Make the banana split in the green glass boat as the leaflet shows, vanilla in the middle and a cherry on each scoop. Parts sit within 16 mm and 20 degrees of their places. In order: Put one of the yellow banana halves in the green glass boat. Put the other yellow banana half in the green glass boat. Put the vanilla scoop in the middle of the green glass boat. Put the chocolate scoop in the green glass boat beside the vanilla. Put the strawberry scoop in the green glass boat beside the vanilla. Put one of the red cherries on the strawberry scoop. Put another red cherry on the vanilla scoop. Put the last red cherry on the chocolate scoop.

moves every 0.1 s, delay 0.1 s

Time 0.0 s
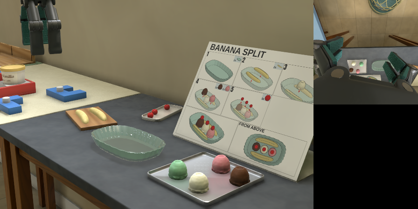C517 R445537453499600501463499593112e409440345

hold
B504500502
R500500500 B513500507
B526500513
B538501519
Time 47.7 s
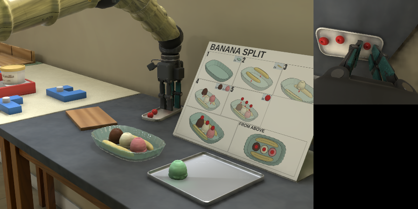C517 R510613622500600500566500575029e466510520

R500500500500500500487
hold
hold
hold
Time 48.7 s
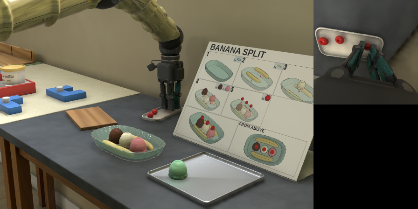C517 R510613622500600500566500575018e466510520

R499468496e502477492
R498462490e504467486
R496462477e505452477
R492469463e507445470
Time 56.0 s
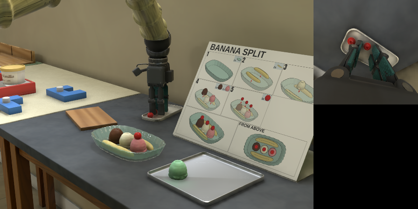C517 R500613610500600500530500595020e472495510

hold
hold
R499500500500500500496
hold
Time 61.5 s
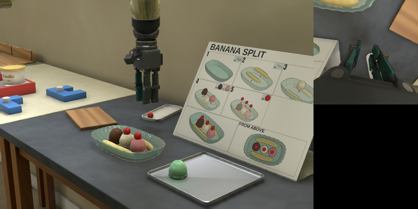C517 R491596585499600499447500585030e484473482

R508507540501491499500
R506510532501492499500
R504512524501494499500
R503513514
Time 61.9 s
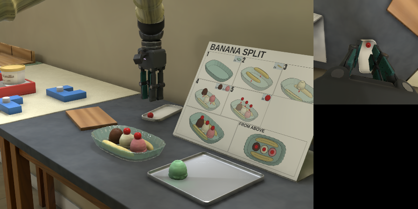C517 R495599601500600500437500577030e482486494

R502511508501499500500
R501506503500499500500
hold
hold
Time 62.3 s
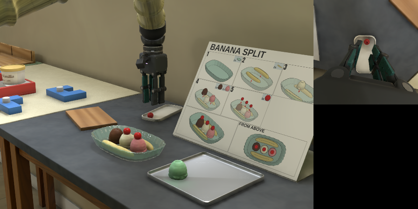C517 R496603604499600499435500576030e481491498

hold
hold
R500508499
R500516499
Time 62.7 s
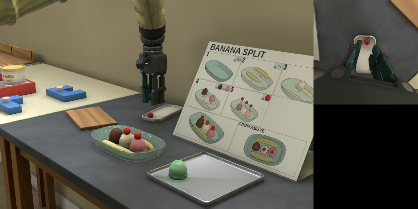C517 R496603604500600500435500576030e481491498

R500520500e503512501
R500519500e503512502
R500515500e502510502
R499510500
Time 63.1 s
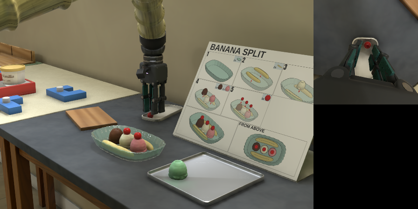C517 R496612604500600500435500576030e482496499

R499506500
hold
R500500500501500500486
hold
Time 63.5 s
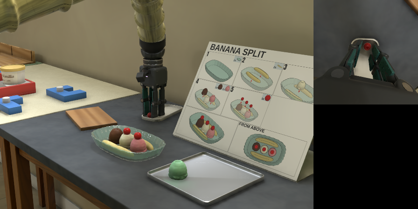C517 R496613603500600500435500576030e482497500

hold
hold
hold
R500500500500500500496
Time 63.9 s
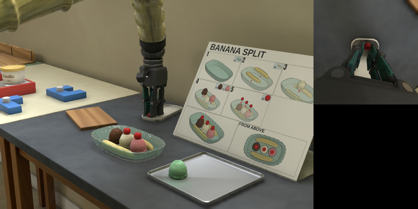C517 R496613603500600500435500576019e483497499

hold
hold
R500491500
R500481500
R498470497
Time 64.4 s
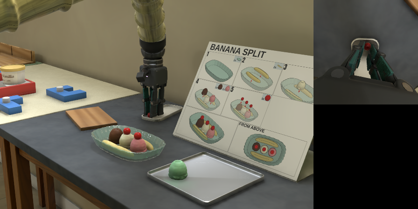C517 R496612603500600500435500576018e483496499

R496464492e500476487
R493463481e502469479
R488468469e503464472
R483478459499500500500e503464468
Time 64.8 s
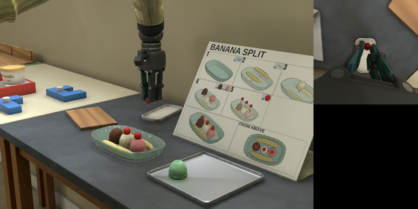C517 R494598600500600501435500576018e482485493

R481488454e504468467
R480496452e503472467
R480499452e502475468
R480501452e501477470
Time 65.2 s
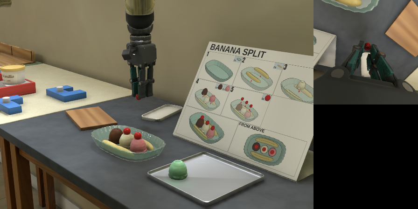C517 R486592581501600501435500576018e483470479

R481501452e500478471
R482502456e500481474
R483504461e499485478
R487506468e499489484
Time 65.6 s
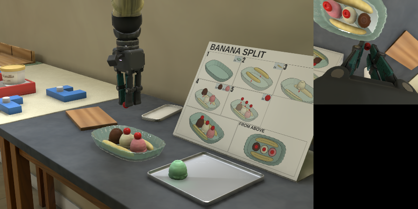C517 R478592561500600501435500576018e483460466

R489507475e500493489
R493507484
R495508489
R498505495
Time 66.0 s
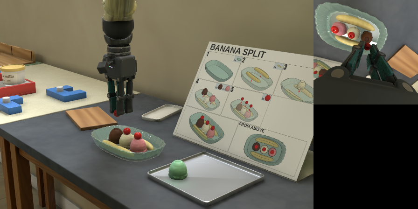C517 R473595550500600500435500576018e483457461

R499502499
hold
hold
R499506501
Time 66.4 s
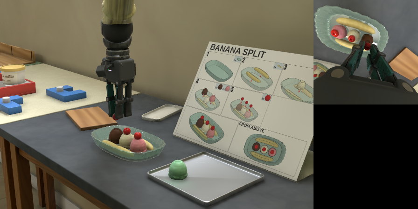C517 R472596548500600500435500576018e483457461

R499512501
R499515500
R500513500
R500510500
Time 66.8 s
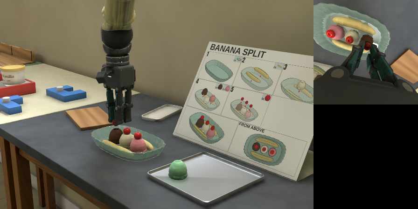C517 R472601548500600499435500576018e483458464

R500506500500500500512
R499503500e502503500
Re502502498
hold
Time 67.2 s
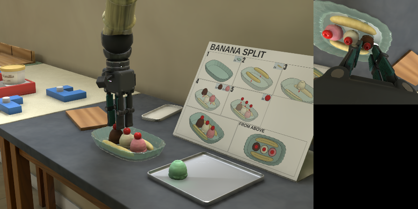C517 R472604549500600500435500576031e483460466

hold
R500500500
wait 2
R500491500
R500482500500500500530
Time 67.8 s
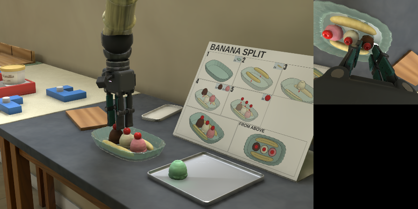C517 R472604548500600500435500576030e484460465

R499471499
R497464497e495483479
R494459491e494479472
R491457485e492477469
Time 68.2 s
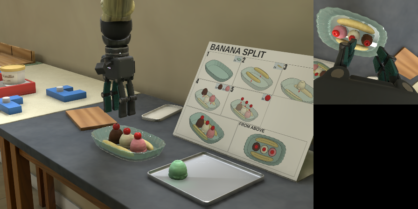C517 R472592548500600500435500576061e482454459

R488462481500500500500e491477469
R486469479e490480472
R486477480e492485476
R488483483e494489480
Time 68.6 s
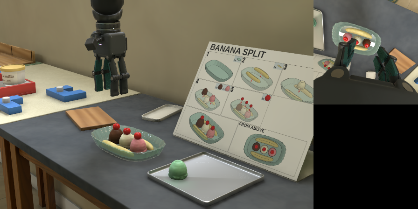C517 R467576540500600501435500576060e477445446

R491489487e495492486
R494493492e497495491
R497496496e499498495
Re500500498
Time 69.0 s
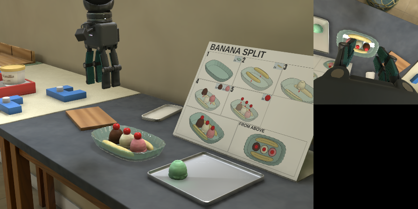C517 R463570534500600500435500576060e475441439

R500500500
hold
hold
hold
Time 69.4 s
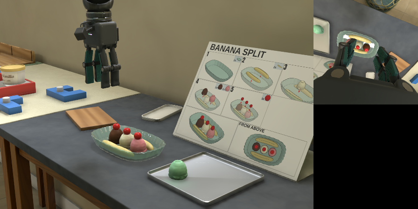C517 R462570534500600500435500576060e475440439

hold
hold
hold
hold
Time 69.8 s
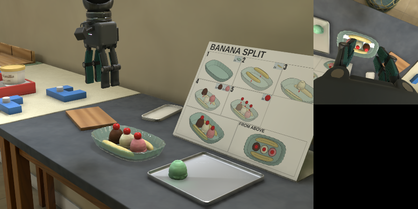C517 R462570534500600500435500576060e475441439

hold
hold
hold
hold
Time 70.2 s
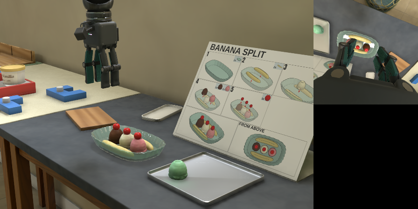C517 R462570534500600500435500576060e475441439

done
